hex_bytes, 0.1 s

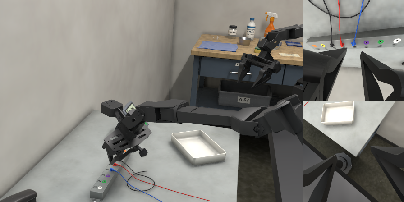R 370 409 1291, -47 82 -31, -57 -2 82, 66. L -79 521 901, -39 86 32, -64 0 -77, 27. Camera 1440, 2 36 93, 100 -4 0

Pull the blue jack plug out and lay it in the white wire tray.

80080080080080080000080A8028187FA807808975
